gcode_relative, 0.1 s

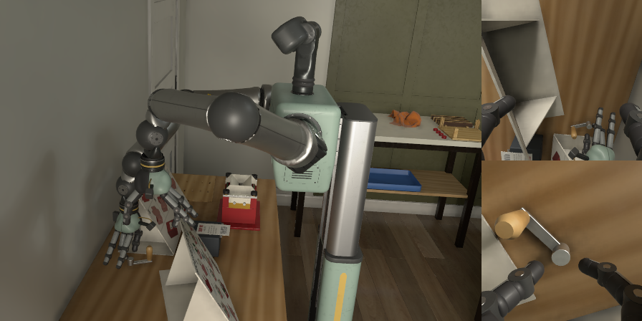R 566 36 49, 0 0 -100, 33 94 0, 34, tips 0 -27 145, 23 101 131, 0 25 146, -23 101 130. L 440 298 306, -1 -1 -100, 100 1 -1, 106, tips 0 69 145, 23 -102 129, 0 -54 146, -23 -104 128. Base. Camera 230 1430 909, 0 -94 -35, -100 -2 6

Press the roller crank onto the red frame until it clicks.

T1 G91 G1 X-0.4 Y0.1 Z-2.3 A0.0 B0.0 C0.0 S34.3
T2 G91 G1 X0.0 Y0.0 Z0.0 A0.0 B0.0 C0.0 S105.4
